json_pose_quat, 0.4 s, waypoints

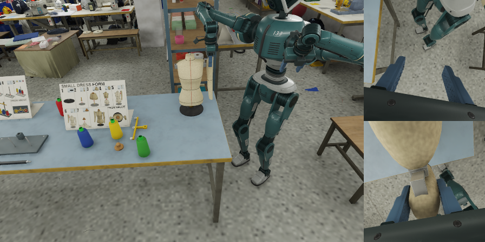R 394 -168 339, 0 1 -100, -52 -85 -1, 42. L 277 279 436, -26 -37 -89, -80 59 -1, 62. Base. Camera 1162 817 906, -37 -68 -63, -85 52 -5
{"right": {"position": [0.394, -0.168, 0.339], "rotation": [0.003, -0.963, 0.270, 0.000], "gripper": 0.042}, "left": {"position": [0.277, 0.279, 0.436], "rotation": [0.206, 0.437, -0.869, 0.108], "gripper": 0.062}, "base": [0.000, 0.000, 0.000]}

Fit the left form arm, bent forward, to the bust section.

{"right": {"position": [0.395, -0.168, 0.321], "gripper": 0.032}}
